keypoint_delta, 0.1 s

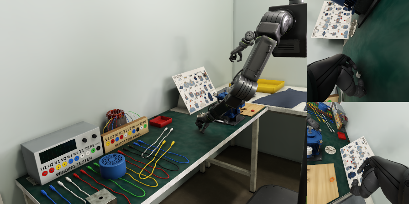R 571 304 1805, 0 100 0, -100 0 5, 10, tips 14 23 90, 15 56 92, 5 36 62, -9 34 56, -18 32 50. L 226 622 1359, -48 88 0, 9 5 -99, 19, tips 13 -17 90, 14 -61 91, 6 -37 60, -8 -34 53, -18 -33 47. Base. Camera 627, -2 29 96, 100 8 0

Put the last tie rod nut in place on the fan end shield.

Rt500499500i499500500m500500500r500500500l500500500 L479491498546519499545519508t500501500i499500500m500500502r500500502l500500501 B500500500
